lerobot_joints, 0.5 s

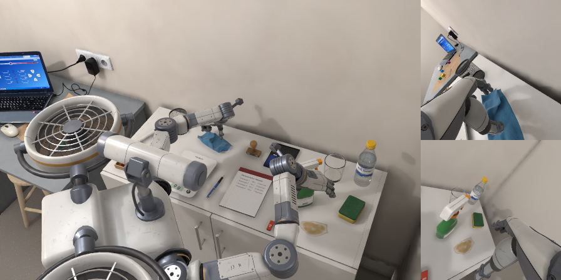R joints 99 15 -81 84 -117 88 -113, 531 9 232, 0 0 -100, 100 0 0, 96, tips 15 -12 123, 21 106 124, 4 106 125, -13 107 122, -28 104 102. L joints 58 70 -62 63 46 -96 111, 369 594 46, -1 2 -100, 49 -87 -2, 72, tips 15 -3 124, 24 -90 126, 7 -90 125, -10 -40 65, -21 -39 59. Torso joints 485. Camera 95 -703 1303, 14 70 -70, 95 -29 -10
{"right_j1.pos": 98.9, "right_j2.pos": 15.5, "right_j3.pos": -80.9, "right_j4.pos": 84.1, "right_j5.pos": -117.0, "right_j6.pos": 88.2, "right_j7.pos": -113.2, "right_grip.pos": 100, "right_thumb_x.pos": 14.9, "right_thumb_y.pos": -12.0, "right_thumb_z.pos": 123.1, "right_index_x.pos": 21.1, "right_index_y.pos": 105.6, "right_index_z.pos": 124.2, "right_middle_x.pos": 3.9, "right_middle_y.pos": 106.3, "right_middle_z.pos": 125.3, "right_ring_x.pos": -12.6, "right_ring_y.pos": 106.7, "right_ring_z.pos": 121.6, "right_little_x.pos": -28.2, "right_little_y.pos": 104.3, "right_little_z.pos": 102.2, "left_j1.pos": 57.6, "left_j2.pos": 70.1, "left_j3.pos": -62.2, "left_j4.pos": 63.5, "left_j5.pos": 46.3, "left_j6.pos": -96.3, "left_j7.pos": 110.7, "left_grip.pos": 75, "left_thumb_x.pos": 14.9, "left_thumb_y.pos": -3.3, "left_thumb_z.pos": 124.3, "left_index_x.pos": 23.7, "left_index_y.pos": -89.7, "left_index_z.pos": 125.6, "left_middle_x.pos": 6.7, "left_middle_y.pos": -90.1, "left_middle_z.pos": 125.2, "left_ring_x.pos": -9.5, "left_ring_y.pos": -40.2, "left_ring_z.pos": 65.4, "left_little_x.pos": -21.4, "left_little_y.pos": -38.8, "left_little_z.pos": 59.3, "t1.pos": 485.0}

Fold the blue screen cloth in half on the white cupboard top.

{"right_j1.pos": 98.9, "right_j2.pos": 15.5, "right_j3.pos": -80.9, "right_j4.pos": 84.1, "right_j5.pos": -117.0, "right_j6.pos": 88.2, "right_j7.pos": -113.2, "right_grip.pos": 100, "right_thumb_x.pos": 14.9, "right_thumb_y.pos": -12.0, "right_thumb_z.pos": 123.1, "right_index_x.pos": 21.1, "right_index_y.pos": 105.6, "right_index_z.pos": 124.3, "right_middle_x.pos": 3.9, "right_middle_y.pos": 106.3, "right_middle_z.pos": 125.3, "right_ring_x.pos": -12.6, "right_ring_y.pos": 106.7, "right_ring_z.pos": 121.6, "right_little_x.pos": -28.2, "right_little_y.pos": 104.3, "right_little_z.pos": 102.2, "left_j1.pos": 56.2, "left_j2.pos": 69.1, "left_j3.pos": -62.4, "left_j4.pos": 61.9, "left_j5.pos": 46.2, "left_j6.pos": -94.5, "left_j7.pos": 111.3, "left_grip.pos": 75, "left_thumb_x.pos": 14.9, "left_thumb_y.pos": -3.0, "left_thumb_z.pos": 124.3, "left_index_x.pos": 23.6, "left_index_y.pos": -90.0, "left_index_z.pos": 125.6, "left_middle_x.pos": 6.6, "left_middle_y.pos": -90.3, "left_middle_z.pos": 125.2, "left_ring_x.pos": -9.5, "left_ring_y.pos": -40.3, "left_ring_z.pos": 65.2, "left_little_x.pos": -21.3, "left_little_y.pos": -38.8, "left_little_z.pos": 59.3, "t1.pos": 485.0}
